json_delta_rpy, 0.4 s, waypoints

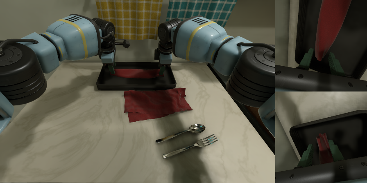R 747 -121 853, 24 -1 -97, -97 1 -24, 42. L 753 130 855, 25 -1 -97, -97 0 -25, 42. Base. Head 0 45. Camera 228 0 1204, 71 0 -71, 0 -100 0

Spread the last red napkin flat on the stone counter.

{"right": {"position": {"x": -26.1, "y": -0.2, "z": 28.4}, "rotation": {"roll": 0.1, "pitch": 0.7, "yaw": 0.0}}, "left": {"position": {"x": -26.6, "y": -0.3, "z": 27.8}, "rotation": {"roll": 0.0, "pitch": 0.8, "yaw": 0.0}}}
